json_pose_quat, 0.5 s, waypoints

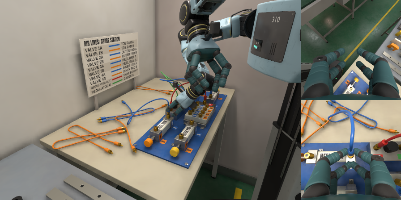R 418 -125 93, 56 -32 -77, -50 -87 0, 7, tips 19 -12 129, 19 12 131, -19 5 130, -19 -4 130. L 356 201 337, -12 63 -77, 98 19 0, 26, tips 19 21 131, 19 -21 131, -19 -21 131, -19 21 131. Base. Camera 501 652 495, 2 -92 -40, -100 -1 -2
{"right": {"position": [0.418, -0.125, 0.093], "rotation": [0.086, 0.908, -0.244, 0.329], "gripper": 0.007, "thumb": [0.019, -0.012, 0.129], "index": [0.019, 0.012, 0.131], "middle": [-0.019, 0.005, 0.130], "ring": [-0.019, -0.004, 0.130]}, "left": {"position": [0.356, 0.201, 0.337], "rotation": [0.263, -0.598, -0.725, -0.217], "gripper": 0.026, "thumb": [0.019, 0.021, 0.131], "index": [0.019, -0.021, 0.131], "middle": [-0.019, -0.021, 0.131], "ring": [-0.019, 0.021, 0.131]}, "base": [0.000, 0.000, 0.000]}

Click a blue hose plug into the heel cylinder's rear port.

{"right": {"position": [0.417, -0.124, 0.084], "rotation": [0.103, 0.901, -0.238, 0.348], "gripper": 0.000, "thumb": [0.019, 0.018, 0.111], "index": [0.019, -0.033, 0.093], "middle": [-0.019, -0.036, 0.091], "ring": [-0.019, 0.035, 0.091]}, "left": {"position": [0.356, 0.202, 0.337], "index": [0.019, -0.022, 0.131], "ring": [-0.019, 0.021, 0.132]}}
